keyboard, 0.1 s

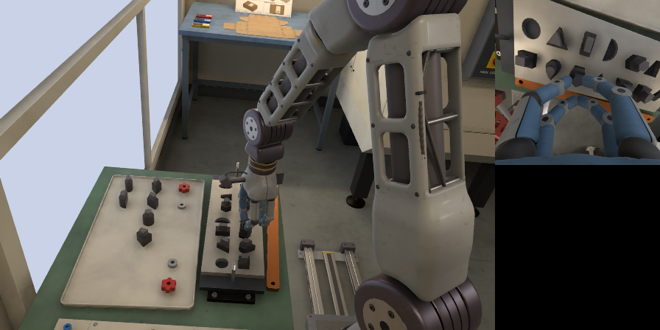R 76 618 690, 0 100 0, -31 0 95, 11, tips 18 -14 146, 18 13 146, -18 5 145, -18 -5 145. Base. Camera 1518, 6 56 83, 100 -10 0

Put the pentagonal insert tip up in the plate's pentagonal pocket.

> f1 x11
